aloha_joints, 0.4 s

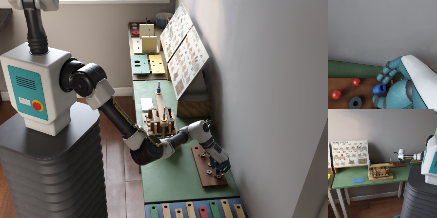R joints -5 42 77 5 -72 92, 315 -628 46, 0 0 -100, 0 -100 0, 28, tips 14 25 124, 24 68 125, 6 69 125, -10 40 66, -22 39 60. Torso joints 440. Base. Camera -898 -841 1195, 76 31 -57, 40 -92 3
[-0.093, 0.740, 1.337, 0.095, -1.260, 1.607, 0.29, 0.014, 0.025, 0.124, 0.024, 0.068, 0.125, 0.006, 0.069, 0.125, -0.010, 0.040, 0.066, -0.022, 0.039, 0.060, 0.440, 0.000, 0.000, 0.000]

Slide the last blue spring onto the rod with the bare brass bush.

[-0.095, 0.740, 1.338, 0.094, -1.259, 1.609, 0.19, 0.015, 0.031, 0.124, 0.024, 0.064, 0.125, 0.006, 0.064, 0.125, -0.010, 0.040, 0.066, -0.021, 0.039, 0.060, 0.440, 0.000, 0.000, 0.000]
